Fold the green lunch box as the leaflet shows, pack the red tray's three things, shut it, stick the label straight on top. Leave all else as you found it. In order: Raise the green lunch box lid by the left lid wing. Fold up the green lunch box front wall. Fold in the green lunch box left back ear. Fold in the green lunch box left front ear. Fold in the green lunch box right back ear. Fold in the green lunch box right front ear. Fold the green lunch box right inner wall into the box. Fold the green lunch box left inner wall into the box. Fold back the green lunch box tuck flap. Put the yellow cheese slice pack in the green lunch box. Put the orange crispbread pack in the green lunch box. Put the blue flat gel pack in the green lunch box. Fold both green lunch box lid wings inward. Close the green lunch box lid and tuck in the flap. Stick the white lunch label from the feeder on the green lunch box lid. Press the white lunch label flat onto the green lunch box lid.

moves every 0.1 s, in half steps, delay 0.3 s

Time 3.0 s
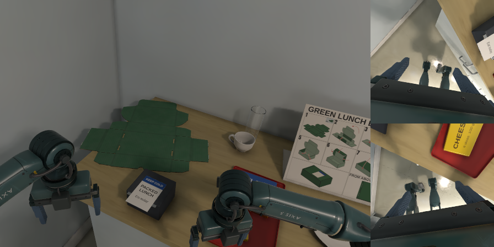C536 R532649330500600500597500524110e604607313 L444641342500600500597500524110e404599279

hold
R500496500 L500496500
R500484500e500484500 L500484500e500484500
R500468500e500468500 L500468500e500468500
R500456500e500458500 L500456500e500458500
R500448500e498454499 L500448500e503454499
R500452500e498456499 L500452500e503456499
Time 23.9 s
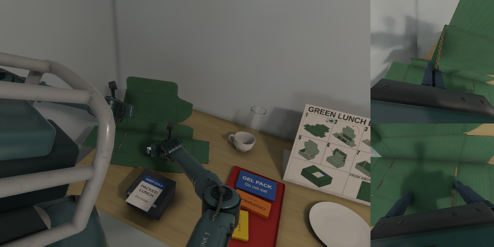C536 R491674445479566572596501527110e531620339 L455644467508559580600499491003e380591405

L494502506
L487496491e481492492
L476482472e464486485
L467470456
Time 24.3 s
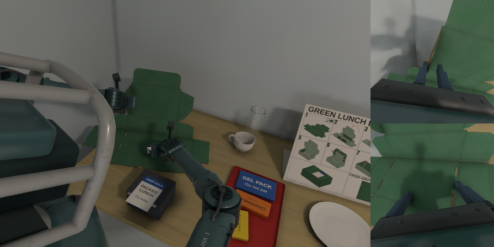C536 R491674445479566572596501527110e531620339 L456641475508557581600500490028e383591406

L468470459
L475480469
L486494485
L496502499
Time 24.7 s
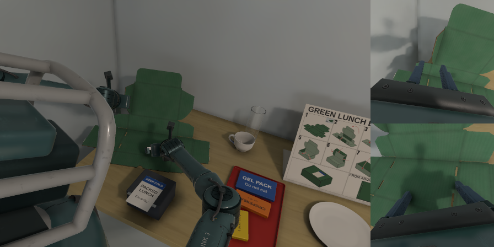C536 R491674445479566572596501527110e531620339 L450636467508557582600500490040e376589403

hold
hold
hold
hold
L500506507
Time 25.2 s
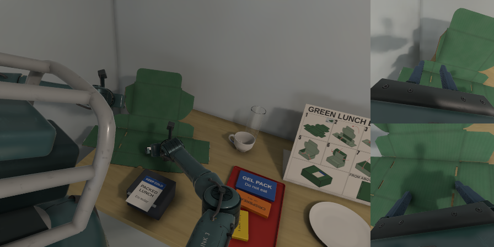C536 R491674445479566572596501527110e531620339 L447633464508557582600500491040e371588401

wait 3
R503546492 L504504505
R506546492 L507504504 B500500501
R510546492491502496500 L509504504 B500500503
R513546492 L513506506498502499500 B500500505
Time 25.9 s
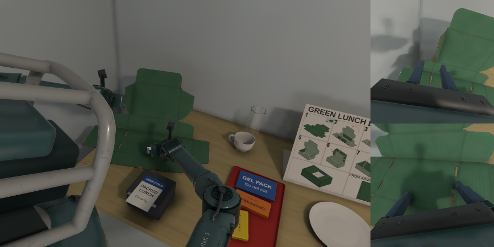C536 R491674445479566572596501527110e531620339 L447633464508557582600500491040e371588401

R517546490489504495500 L515506506498504499500 B500500506
R518546488 L519504503 B500500508
R523546487491504496500 L524504504500504500500 B500500509
R525546485491504496500 L528504505 B500500510
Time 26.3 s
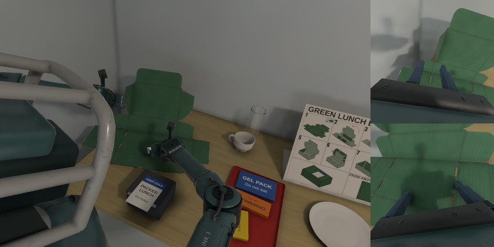C536 R491674445479566572596501527110e532620339 L447633464508557582600500490040e371588401

R529546486489506495500 L531504504499504502500 B500500512
R533546484489506495500 L534504504499506502500 B500501514
R534546482491506496500 L534506504500506500500 B500501515
R537546481491506496500 L538506504500506500500 B500500515
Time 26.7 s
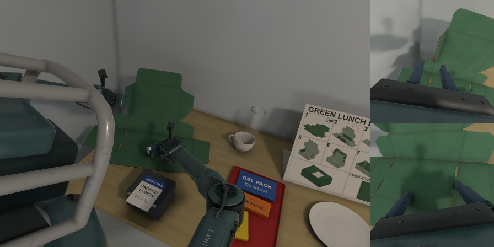C536 R491674445479566572596501527110e534619340 L447633464507557582600500491040e372587400

R538546480491506496500 L544504503500508500500 B500500517
R541546479491508496500 L547504503500508500500e532488507 B500501518
R543546479489508495500 L547504503498508499500 B500501519
R545546480489508495500 L549504502498508499500 B500500520
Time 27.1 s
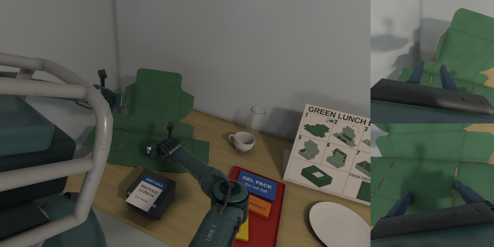C536 R491674445479566572596501527110e537619342 L447633464508557582600500491040e372586399

R546546478491508496500 L551504503500508500500 B500500521
R547546476491508496500 L554504503499508502500 B500501522
R550546476491508496500 L557504502499510502500 B500501522
R550546476491508496500 L557504502500510500500 B500501523
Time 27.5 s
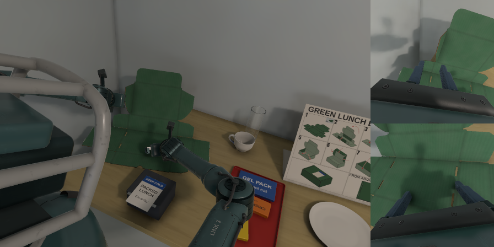C536 R491674445479566572596501527110e540618344 L447633464508557582600500491040e373585397

R550546476491510496500 L558504500500510500500 B500500524
R550548476489510495500 L557504502500508500500 B500500524
R551548474489508495500 L559504502498510499500 B500501524
R560548475491510496500 L559504502498510499500 B500501524
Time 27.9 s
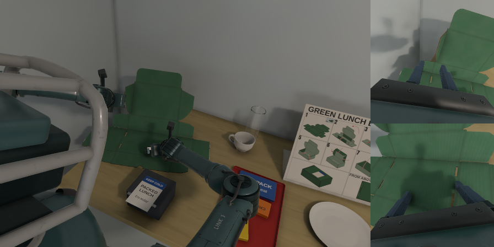C536 R491674445479566572596501527110e544618346 L447633464508557582600500491040e373584395

R560548475491510496500 L561506503500510500500 B500501524
R560548475489512495500 L562504501500510500500 B500500524
R558548474489512495500 L561504503500510500500 B500500524
R560548475491510496500 L559504502499510502500 B500500524
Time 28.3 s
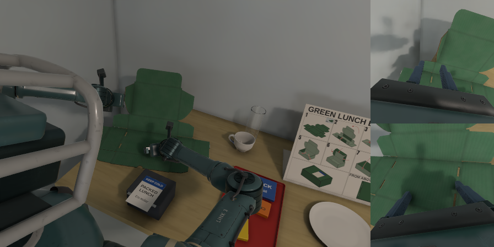C536 R490674445479566572596501528110e546618348 L446633464508557582600500491040e374584393

R560548475491510496500e522504481 L559504502499510502500 B500501524
R557548476489512495500 L558504503500510500500 B500501524
R557548476489512495500 L557506502500508500500 B500501523
R555548477489510495500 L555506501500508500500 B500501522
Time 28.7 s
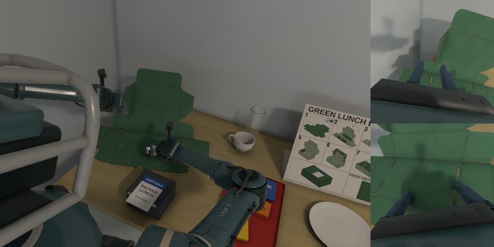C536 R490674445478566572596501528110e549618351 L447633464507557582600500491040e375585390

R552548477489508495500 L555504501500510500500 B500500522
R551548479489508495500 L551504503498510499500 B500500522
R549548478491508496500 L551504503500508500500 B500500521
R546548478491508496500 L548504504500506500500 B500501519
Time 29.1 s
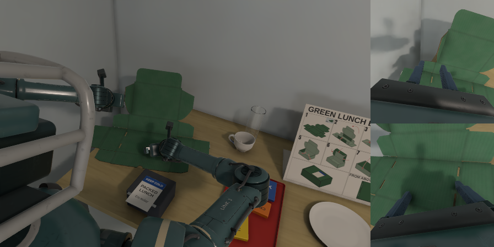C536 R490674445479566572596500528110e551617353 L446633464507557582600500491040e376585387

R542548480489508495500 L547504503500508500500 B500501518
R540548481489508495500 L541504504500508500500 B500501517
R537548481489506495500 L538506504499506502500 B500500516
R534548482491506496500 L537506503497506501500 B500500515
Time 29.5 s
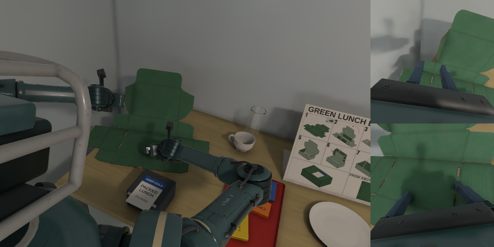C536 R490674445479566572596500528110e553617355 L446633464507557582600500491040e378587383

R532548485491506496500 L534504504498506499500 B500500513
R527548485 L528504505500504500500 B500501512
R525548485489504495500 L527504504500504500500 B500501511
R522548486 L524504504 B500500509
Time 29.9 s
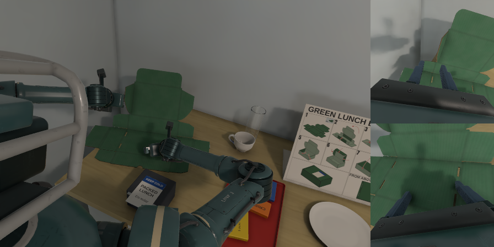C536 R490674445479566572596500528110e554617356 L446633464507557582600500491040e378587382

R521548487489504495500 L518504505500502500500 B500500508
R522548489 L517504504500504500500 B500500506
R518548491 L511504505 B500500504
R516548491 L507506504 B500500503
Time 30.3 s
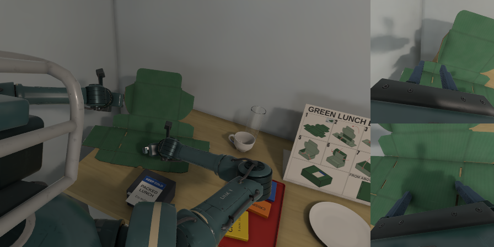C536 R489674445478566572596500529110e554616358 L446633464507557582600500492040e379588380

L507506504
hold
hold
R502502504500500500500 L501506503497500498460
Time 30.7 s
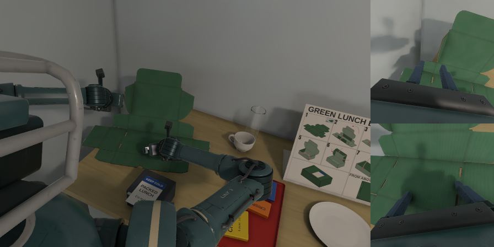C536 R489674445478566572596500529110e554616358 L445633464507557582600500492040e379588379

R503484507 L500514493488494489500
R501464513 L497522476477488477500
R500454510496502499500 L492526458466484465500
R502456511491504499500 L492534451458480455500
R504468515488504497500 L494538448455478453500
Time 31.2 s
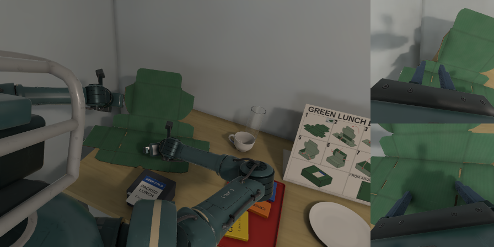C536 R490673446477565572596501529110e555616357 L446635464508560580600496493029e378589379

R504476515485506497500 L495536446454480454500
R503484517481508497500 L497532447454480454500
R504492519476510496500 L497532447454478454500
R504498519475510495500 L501534448454478454500
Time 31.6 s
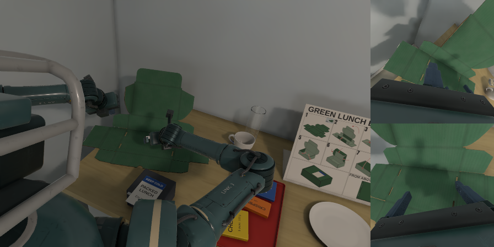C536 R490664448480570569596501527110e553610359 L444641454519577561593466513000e370593379

R503498517475510495500 L508532445453476459500
R503498517473510496500 L524534444449470468500
R502498518473512496500 L538534444447466479500
R504498519475512495500 L549536442445464485500
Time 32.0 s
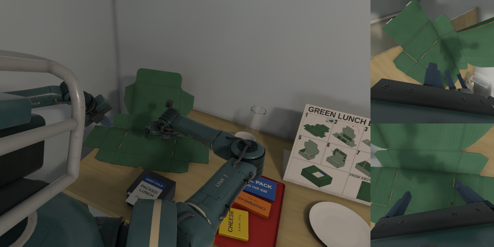C536 R491661453487583555598502520110e545605367 L444649441542584535570445547000e358603377

R503500517475510495500 L552536441444462486500
R503504514476508496500 L553536439444462486500
R501510513481508497500 L552536441445464485500
R502518508489506498500 L548540448449466487500
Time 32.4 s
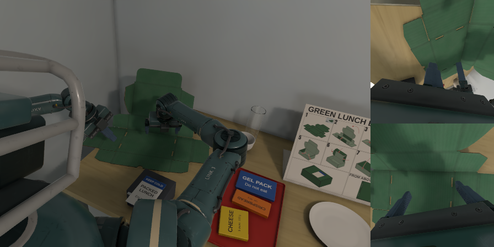C536 R491661456493591540599503512110e536604372 L451655430550585515548458578000e361607378

R501524503496502499500 L543544454456470490500
R502518501 L528550473473482494500
L510552492489494498500
L500548500498498499500e502518497
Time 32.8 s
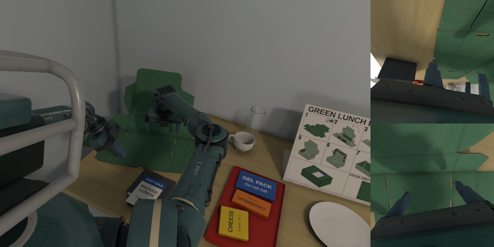C536 R491663459496596527600502507110e526605377 L462663417557582495520492598000e367615379

L500540500
L499524502
R500502500
hold
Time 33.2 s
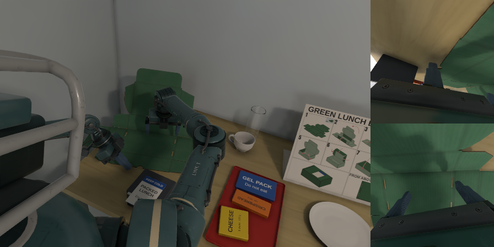C536 R491665459496596526600502507110e526606377 L466675413561579490512504599000e369622379

hold
hold
hold
hold
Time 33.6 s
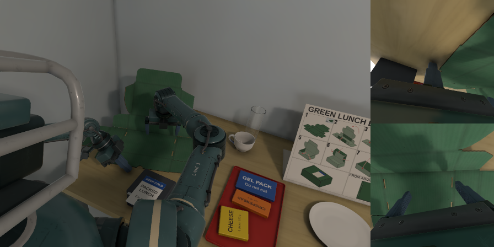C536 R491665459496596527600502507110e526606377 L466675414561578490512504599000e369622379

R501502503
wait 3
R503528499495502497500
R503554495491502496500
R502558497492500497500
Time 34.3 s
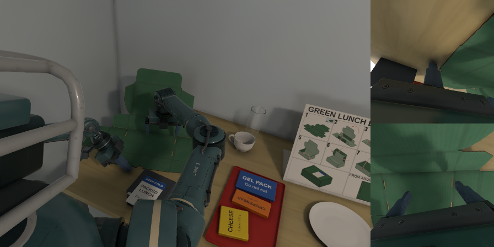C536 R491665459496596527600502507110e525606377 L466675414561578490512504599000e369622379

R502548501 L501512503
R502536501 L502510516
R502532501 L504508529
R502534501 L505508535
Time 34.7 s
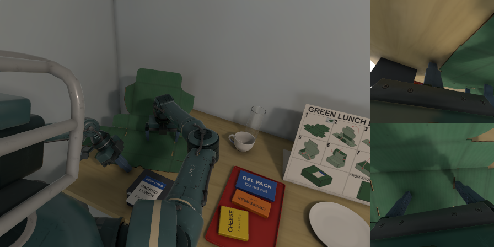C536 R491675458499598522600500506110e522610378 L466675414561578490512504599000e369622379

R503536499 L505506532500498500500
L504496522489498502500
L504482522479498503500
L506468523471498504500
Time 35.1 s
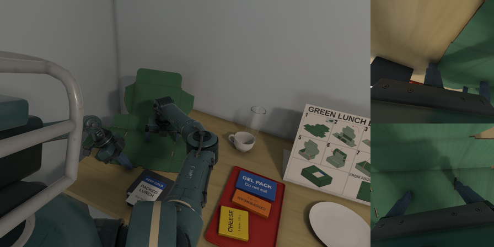C536 R491675458498597523600501506109e522611378 L466676417561579489512505599000e373622379

L506464523469498503500
L505476521480500501500
L504490515
hold
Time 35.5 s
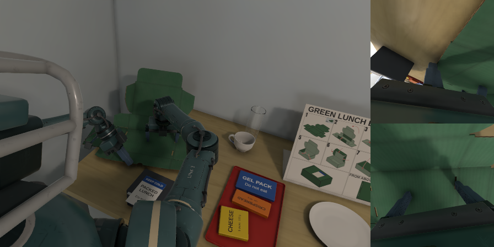C536 R491675459498597524600501505109e522611378 L466672419558577474511524596000e380622380

hold
R501540496 L505486518507498497500
R501544496 L506476526512498496500
L507474529521498495500
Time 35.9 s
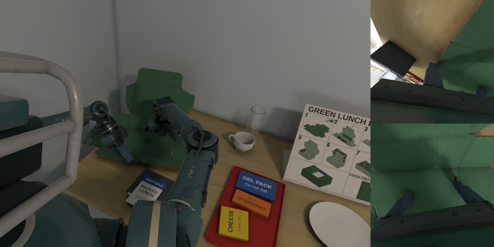C536 R491675459498597524600501505109e522611378 L466670420557576469512530595000e386621381

L506480526525498495500
L503498507527498496500
L500520483525498495500
L499546470522500496500
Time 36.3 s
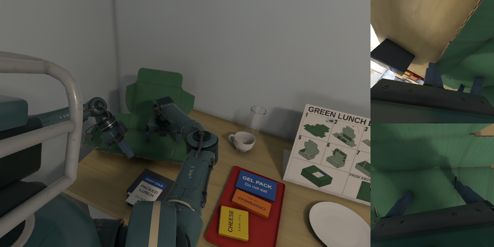C536 R491675459498597524600501505109e522611378 L467665422559577476512521597000e384618381

L496562471518502498500
L499548494
L503522521503500499500
L505500528506500499500
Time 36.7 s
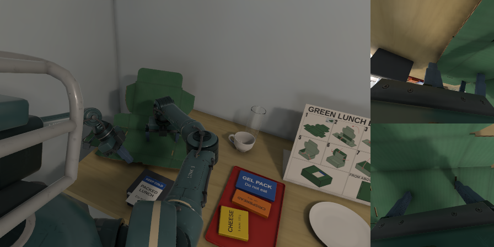C536 R491675459498597524600501505109e522611378 L467671417561579490511503599000e373619380

L504484522508500498500
L504472527516500498500
L505468532521498497500
R501546496 L504470537522498496500
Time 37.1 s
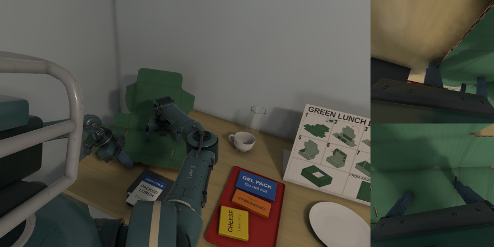C536 R491675459498597524600501505109e522611378 L467673420561579495512497599000e372621379

L505472539521498497500
L506476545513498499500
L507482551
L507490553
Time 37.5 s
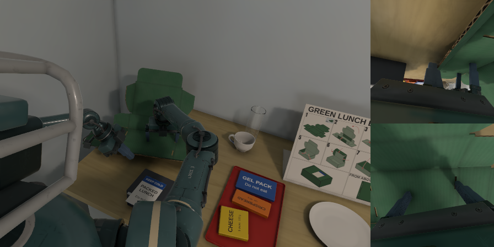C536 R491675459498597524600501505109e522611378 L467667424563578505512484598000e371618380

L506498555501500498500
L501504559501500496500
L497510558499500494500
L496518555
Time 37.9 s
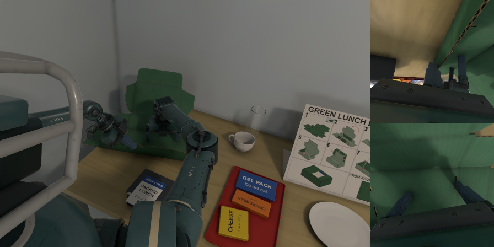C536 R491675459498597524600501505109e522611378 L468663432563577508512480597000e375616381

L498524549
L497526539502498501500
L497524529
L495520521
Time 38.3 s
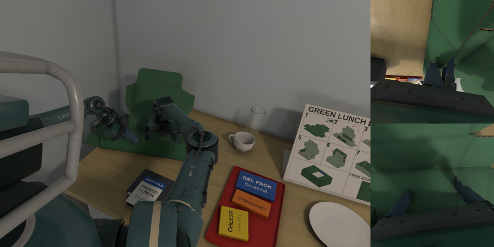C536 R491675459498597524600501505109e522611378 L469665443566575507512480597000e386619381

L495516518
hold
hold
hold
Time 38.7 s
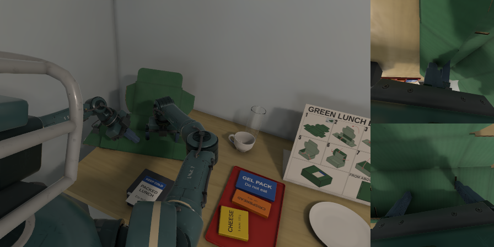C536 R491675459498597524600501505109e522611378 L469667445566575507512480597000e390620380

hold
hold
hold
hold
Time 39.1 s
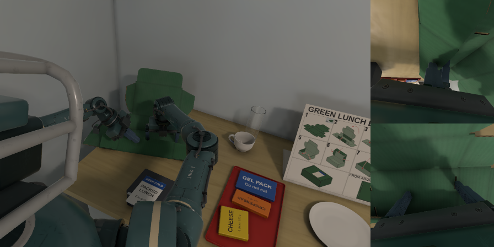C536 R491675459498597524600501505109e522611378 L469668445566575507512480597000e390620380

L493508510500498500500
L487490487497498498500
L476472460492498497500
L465478445492500497500
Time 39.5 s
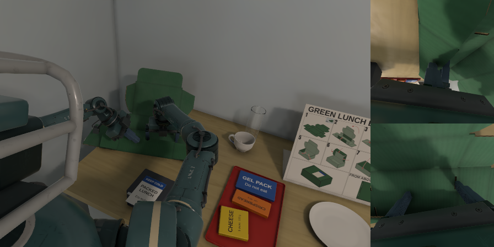C536 R491675459498597524600501505109e522611378 L469668445566575507512479597000e390620380

R500542493 L460492444496500499540
R493526481495500497500 L464494461494500498540
R481508463494504498500 L469484479492502497540
R457500442491512499500 L470476487492502494540
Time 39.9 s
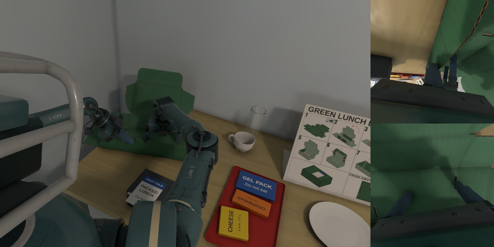C536 R491675459498597524600501505109e522611378 L464662436568573505511482598000e376620380

R438496434491518499500 L466470489493500493540
R435494439493518500500e496478502 L463476497492498494540e470490491
R445496449496516499500 L465484505491496496540e479490495
R473498455 L467490516492496497540
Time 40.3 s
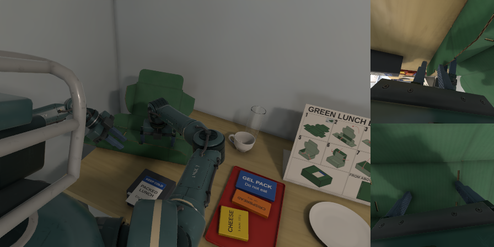C536 R484675448500598520600500496110e526609377 L456658431571571501511487599037e362619378

R498500457497500501500 L465494522494496498540
R511500455 L465496527495494497540
R513502449499496502500 L465500530494492498537
R514502447500494500500 L466502532494492498500
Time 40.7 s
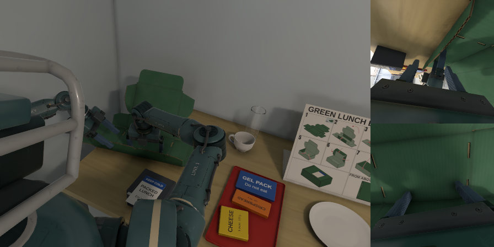C536 R477674439503598518599499489110e526606377 L449655433572569499508492599069e359618377

R514500447500494500500 L470502530494492498500
R514500444498494499500 L473506530496490499500
R514502447498494499500 L477510530497488498495
R510502456499496502500 L483518529497486498500
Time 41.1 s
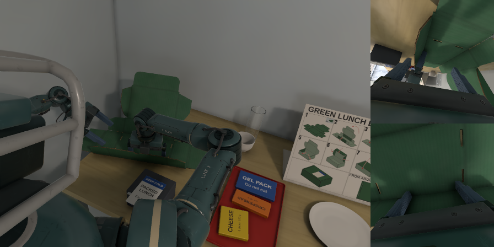C536 R480674428501598518600500493110e535605373 L442655440574568500502497600105e359618377

R514502473499496502500 L488524528497484498500
R534500511 L499532523498480499500
R555498544 L505538521501478498500
R559500559 L509534516501482498500
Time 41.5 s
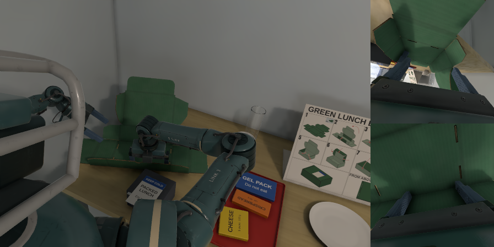C536 R483674417500598518600500497110e544604367 L437658447574567506492500600104e360620377

R554506556 L507526512500486500500
R532514534 L504514505
R511520512501500498500
R499520502
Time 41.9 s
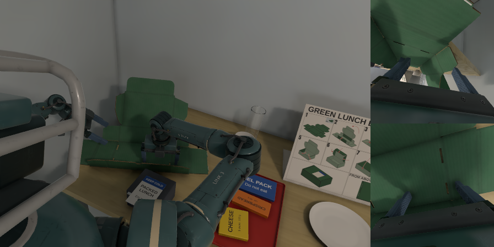C536 R495674428500599517600500497110e546605366 L438665450573566517478500598104e360623376

R500524500
R500526500
hold
L501504503498500499500
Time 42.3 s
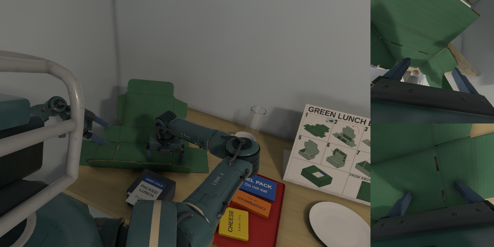C536 R496675430500598518600500497109e545606366 L438665450573566517477500597104e360623376

hold
R498522499
R497508501e496494502
R489492502 L502502501
R450490510
R417494516501496498500 L500500500
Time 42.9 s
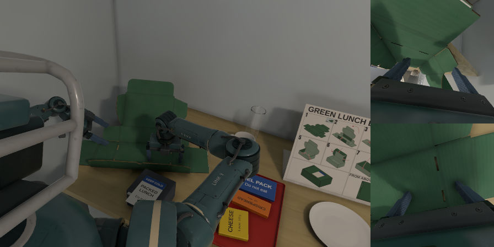C536 R496675430500598518600500497109e545606366 L438665450574566517477500597104e360623376

R436512512
R481522504
R514518497
R532516492
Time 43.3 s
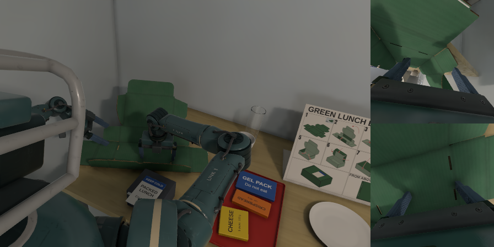C536 R484674432501599517600500499110e536605372 L438666450573566517477501597104e360623376

R549516488
R561516485
R556516485
R547518488
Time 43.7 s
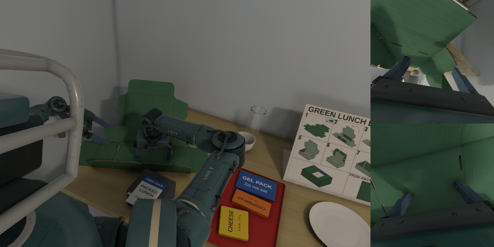C536 R485675432500598518600500500109e538605371 L438665450574566517477500597104e360623376

R532526492
R519532493
R515534496
hold
